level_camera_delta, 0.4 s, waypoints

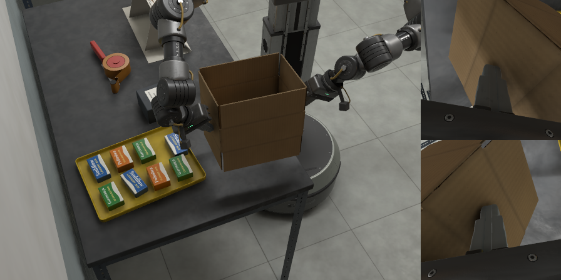R -26 1150 1013, 54 76 35, -80 60 -7, 0. L 255 1145 1094, -64 77 2, -73 -59 -36, 0. Base. Camera 1397, -1 77 64, 100 2 0

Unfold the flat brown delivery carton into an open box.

R487581497501500499500 L473580494499500502500 B500500500
